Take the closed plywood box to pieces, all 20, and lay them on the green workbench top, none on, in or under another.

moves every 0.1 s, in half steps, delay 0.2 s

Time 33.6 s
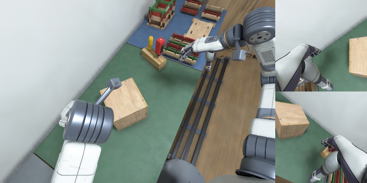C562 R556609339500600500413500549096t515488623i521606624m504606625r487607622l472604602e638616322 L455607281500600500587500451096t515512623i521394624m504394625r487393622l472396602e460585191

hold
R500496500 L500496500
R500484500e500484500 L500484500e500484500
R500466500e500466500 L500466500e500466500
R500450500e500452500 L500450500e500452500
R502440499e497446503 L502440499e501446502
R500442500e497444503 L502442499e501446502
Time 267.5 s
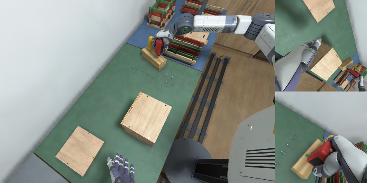C562 R531653411497600499427499568061t516509624i521584625m504584625r488585622l473587609e633599380 L488622257531515594542409500028t555396575i526360601m505347602r482356598l460377585e510592134

hold
hold
hold
hold
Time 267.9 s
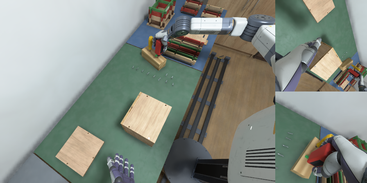C562 R530653411499600501431499573061t516509624i521584625m504584625r488585622l473587609e630601380 L488622257531515594542409500028t555396575i526360601m505347602r482355598l460377585e510592134

hold
hold
R500502500
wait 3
R502498499502492499500
R503498497502486499500t499506500i500495500m500495500r500495500l500495500
R503496497503488500500
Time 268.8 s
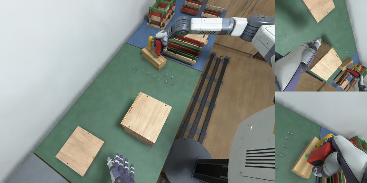C562 R531653411500600501430499572061t516509624i521584625m504584625r488585622l473587609e630601380 L488622257531515594542409500028t555396575i526359601m505347602r482355598l460377585e510592134

R502498499t500506500i500495500m500495500r500495500l500495500
Rt500505500i500495500m500496500r500495500l500495500
Ri500495500m500496500r500495500l500495500
Rt500504500i500495500m500496500r500494499l500495500
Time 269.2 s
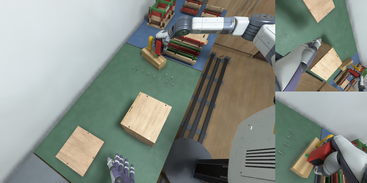C562 R531652411500600502427498568046t515516624i521577625m504577625r488578622l473579609e632600380 L488622257531515594542409500028t555396575i526359601m505347602r482355598l460377585e510592134

Rt500503500i500496500m500496500r500494499l500495500
Rt500503500i500501500m500496500r500495500l500495500 Li500501500
Rt500500501m500496500r500496500l500495500 Li500497496
Rt500505500i500497500m500499500l500498500
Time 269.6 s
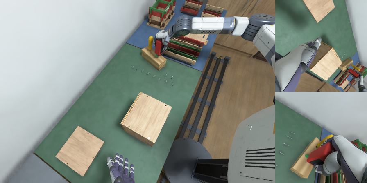C562 R531653411500600502427498568040t515519624i521575625m504573625r488571621l472573609e632600380 L488622257531515594542409500028t555396575i526360602m505347602r482355598l460377585e510592134

Rt502522495i500487498m501495499
Rt503536487i500480495m501491497
Rt504539485i500478494m501489496
Rt504539484i499475493m500486495r500498500l500498500
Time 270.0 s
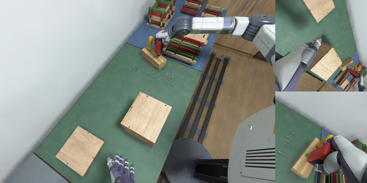C562 R531653411500600502427498568036t515523624i521574625m504574625r488569621l472571609e632600380 L488622257531515594542409500028t555396575i526359601m505347602r482355598l460377585e510592134

Rt504538485m500485495 Li500501500
Li501497496
hold
hold
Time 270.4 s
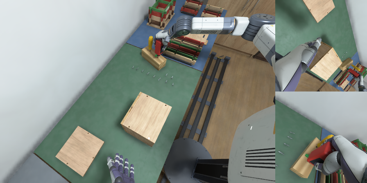C562 R531653410499600502427498568036t515523624i521574625m504574625r488567621l472569609e632600380 L488622257531515594542409500028t555396575i526360602m505347602r482355598l460377585e510592134

R500478500
R500450500
R498414501 Li500501500
R499396493 Li500497496
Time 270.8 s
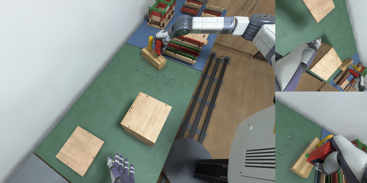C562 R531647411500600502427498568036t515523624i521574625m504573625r488567621l472569609e632599380 L488622258531515594542409501028t555396575i527359600m505347602r482355598l460377585e510592134

R494404466500500500500
R488430431
R482460402
R480474391 Li500501500
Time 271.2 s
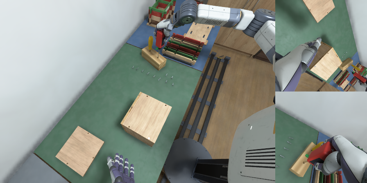C562 R530633405500600502427498568036t515523624i521574625m504573625r488567621l472569609e631596381 L488622257531515594542409500029t555396575i526359600m505347602r482355598l460377585e510592134

R479478386e469510503 Li500497497
R480480388e459508504
R479478386499498498500
R480476388499494498500 Li500500499
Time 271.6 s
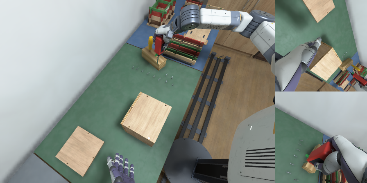C562 R526628384499600502427498568036t515523624i521574625m504573625r488567621l472569609e625597382 L488622257531515594542409500029t555396575i526358600m505347602r482356598l460377585e510592134

R480470391500490500500 Li500500499
R482464394500484500500 Li500500499
R481454395500476500500 Li501497496
R481446398499470498500
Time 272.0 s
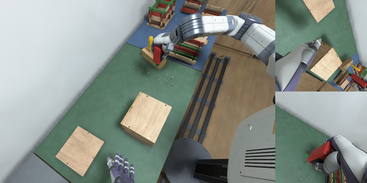C562 R522623363499600502423498564036t515523624i521574625m504573625r488567621l472569609e614600382 L488622257531515594542409500028t555396575i526360601m505347602r482355598l460377585e510593134

R482440402497464500500
R484436405497460500500
R484436408500460500500 Li500497496
R484434408500460500500e427472489
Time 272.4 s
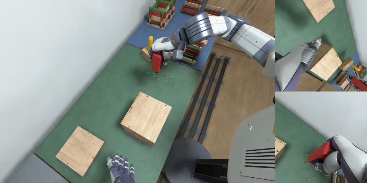C562 R519613345499600501411499545036t515523624i521574625m504573625r488567621l472569609e601599381 L488622257531515594542409500028t555396575i527360601m505347602r482355598l460377585e510593134

R483436407500460500500
R483438404497462500500
R481450398497468500500e424452479
R480462391497476500500e420442471
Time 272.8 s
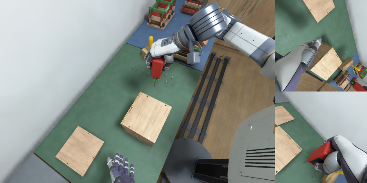C562 R516601327499600502402499521036t515523624i521574625m504573625r488567621l472569609e586594378 L488622257531515594542409500028t555396575i526360601m505347602r482355598l460377585e510592134

R480478385500486500500e419434467
R480490382e413444454 Le500502500
R479496381e415434447
R479498384e417442440
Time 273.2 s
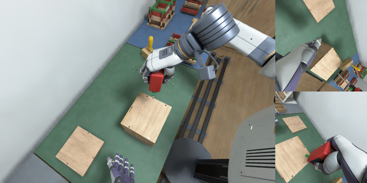C562 R512596306499600501400499509036t515523624i521574625m504573625r488567621l472569609e570583371 L488622257531515594542409500028t555396575i526359601m505347602r482355598l460377585e510593134

R479498384e422434430
R480500385e423448423
R484510395e436452426
R487522414e453464440
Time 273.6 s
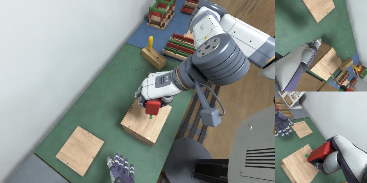C562 R508596283499600501400499510036t515523624i521574625m504573625r488567621l472569609e555571358 L488622257531515594542409500028t555396575i526359601m505347602r482355598l460377585e510593134

R491534447e474480464
R496538474e487502485
R499526496
R501512502 Li500501500
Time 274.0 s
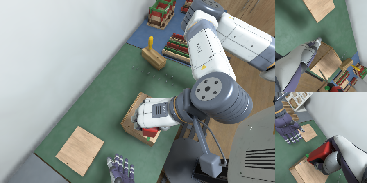C562 R506603271499600501400499510036t515523624i521574625m504573625r488567621l472569609e548567350 L488622257531515594542409500028t555396575i526359601m505347602r482355598l460377585e510592134

Li500497496
hold
hold
hold
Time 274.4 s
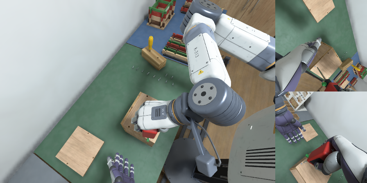C562 R506604271499600501400499510036t515523624i521574625m504573625r488567621l472569609e548568350 L488622257531515594542409500028t555396575i526360601m505347602r482355598l460377585e510592134

hold
hold
R500496500 Li500501500
Li501497496
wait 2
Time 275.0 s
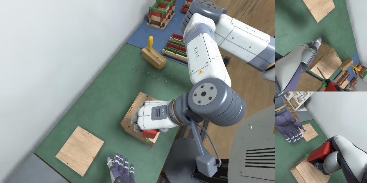C562 R506604271499600501400499510036t515523624i521574625m504573625r488567621l472569609e548568350 L488622257531515594542409500028t555396575i526361602m505347602r482355598l460377585e510592134

R506500495
R512502492 Li500497496
R511506491 Li500501500
R506508495 Li500497496
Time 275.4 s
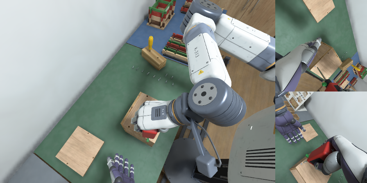C562 R507604271499600501400499510036t515523624i521574625m504573625r488567621l472569609e548568349 L488622257531515594542409500029t555396575i527359600m505347602r482355598l460377585e510592134

R502508499
R501508502
R501506502
R500508500 Li500501500
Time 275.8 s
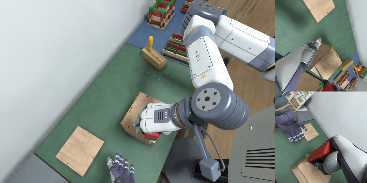C562 R507606270499600501400499510036t515523624i521574625m504573625r488567621l472569609e547569349 L488622257531515594542409500028t555396575i526359600m505347602r482355598l460377585e510592134

R502510499 Li500497496
R502514499
R500518500
R500524500t501538485
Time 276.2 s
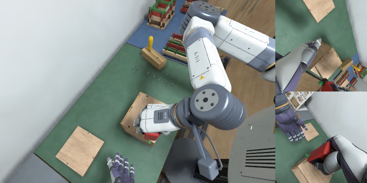C562 R508607270499600501400498510036t517523624i520574625m504573625r488567621l472569609e547570349 L488622257531515594542409500028t555396575i526360601m505347602r482355598l460377585e510592134

R500526500 Li500501500
R501528502 Li501498497
R500528503t499539484i501475493m501489497 Li501497496
hold
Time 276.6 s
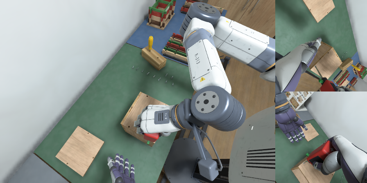C562 R508608270498600500401498511034t523523624i519575625m503570624r488567621l472569609e547570349 L489622257531515594542409500028t555396575i526361602m505347602r482356598l460377585e510592134

hold
hold
R500526503
R500524503 Li500497496
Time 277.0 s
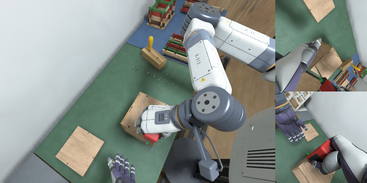C562 R508608270497600500401497511033t526524623i519575625m504569624r488567621l472569609e547571349 L489622257531515594542409500028t555396575i527360601m505347602r482355598l460377585e510592134

hold
hold
R498524504
hold
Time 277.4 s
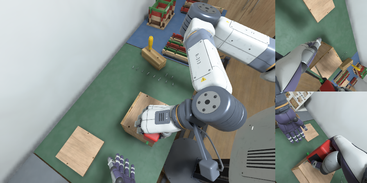C562 R508607269497600500401497511033t527524623i519575625m504569624r488567621l472569609e547570349 L489622257531515594542409500028t555396575i526360601m505347602r482355598l460377585e510592134

hold
R500526503
hold
hold
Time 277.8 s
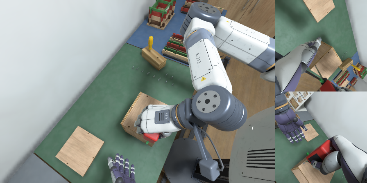C562 R508607270497600500401497510034t526524623i519575625m504569624r488567621l472569609e547570349 L489622257531515594542409500028t555396575i526360601m505347602r482355598l460377585e510592134

hold
R500526503
R500524503
R500524503
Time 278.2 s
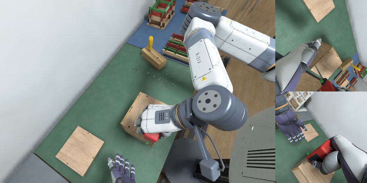C562 R508607270497600500401497510034t526524623i519575625m504569624r488567621l472569609e547570349 L489622257531515594542409500028t555396575i526360601m505347602r482355598l460377585e510592134

R498524504
R500522503
hold
hold
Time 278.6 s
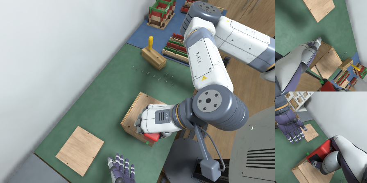C562 R508606270498600500401498510034t526524623i519575625m504569624r488567621l472569609e547570349 L489622257531515594542409500028t555396575i526360601m505347602r482355598l460377585e510592134

R498522501
hold
R500522503
R498522504
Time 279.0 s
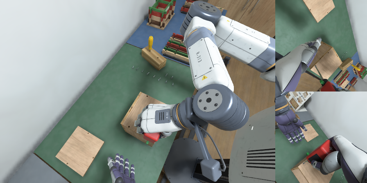C562 R508606269498600500401498510034t526524624i519575625m504570624r488567621l472569609e547569349 L489622257531515594542409500028t555396575i526360601m505347602r482356598l460377585e510592134

R498522504
R498522504
R500522503
R500522503
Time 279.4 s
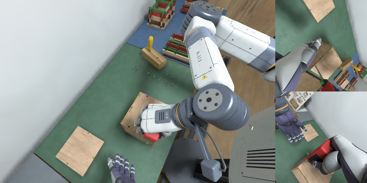C562 R508605270498600500401498510034t526524624i520575625m504570624r488567621l472569609e547569349 L489622257531515594542409500028t555396575i526359601m505347602r482356598l460377585e510592134

R500522503
R500520503
Li500501500
Li500497496
